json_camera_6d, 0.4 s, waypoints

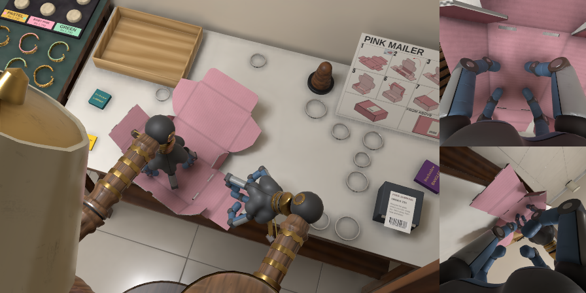R 46 140 1460, -61 -5 79, -61 -61 -51, 14, tips 0 0 178, 34 0 132, 0 34 132, -34 0 132. L -159 71 1593, 1 41 91, -26 -88 40, 76, tips 0 47 178, 49 -1 178, 0 -48 178, -47 0 178. Base. Camera 2301, -1 -41 -91
{"right": {"position": [0.046, 0.140, 1.460], "rotation": [-0.506, 0.790, -0.346, -0.608, -0.611, -0.507], "gripper": 0.014, "thumb": [0.000, 0.000, 0.178], "index": [0.034, 0.000, 0.132], "middle": [0.000, 0.034, 0.132], "ring": [-0.034, 0.000, 0.132]}, "left": {"position": [-0.159, 0.071, 1.593], "rotation": [-0.967, 0.238, -0.097, -0.256, -0.880, 0.399], "gripper": 0.076, "thumb": [0.000, 0.047, 0.178], "index": [0.049, -0.001, 0.178], "middle": [0.000, -0.048, 0.178], "ring": [-0.047, 0.000, 0.178]}, "base": [0.000, 0.000, 0.000]}

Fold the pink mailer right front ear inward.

{"right": {"position": [0.055, 0.146, 1.461], "rotation": [-0.498, 0.793, -0.350, -0.610, -0.607, -0.509], "gripper": 0.015, "thumb": [0.000, 0.000, 0.179], "index": [0.034, 0.000, 0.132], "middle": [0.000, 0.035, 0.132], "ring": [-0.034, 0.000, 0.132]}, "left": {"position": [-0.151, 0.084, 1.594], "rotation": [-0.955, 0.276, -0.111, -0.297, -0.871, 0.391], "gripper": 0.076, "thumb": [0.000, 0.048, 0.179], "index": [0.047, 0.000, 0.179], "middle": [0.000, -0.047, 0.179], "ring": [-0.048, 0.000, 0.180]}, "base": [0.000, 0.000, 0.000]}
